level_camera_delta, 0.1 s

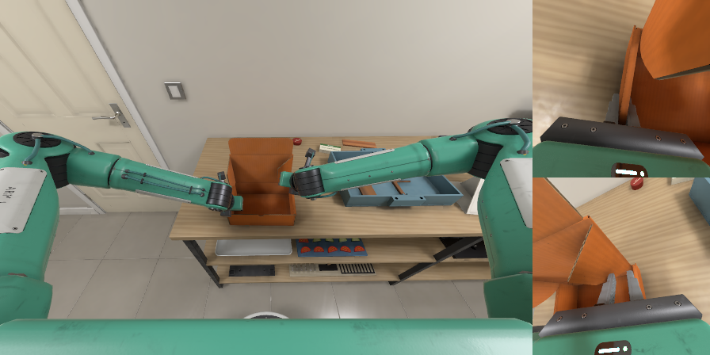R 86 496 465, -14 71 69, 98 21 -1, 21. L -140 605 414, 1 91 42, 100 0 -1, 9. Base. Head 0 46. Camera 1495, 0 72 70, 100 0 0

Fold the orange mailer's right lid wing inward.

R483501522494498500501 L499511501499500501491 B500500500
